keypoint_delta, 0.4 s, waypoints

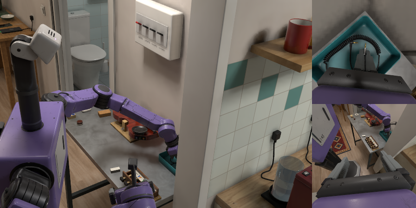R -45 755 817, -15 54 83, 95 -16 28, 94. L 186 1096 1363, 47 87 -14, -29 0 -96, 7. Base. Camera 1123, 2 49 87, 100 -5 0

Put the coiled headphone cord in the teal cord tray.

R500500500 L500500500495500482506500518 B500500500
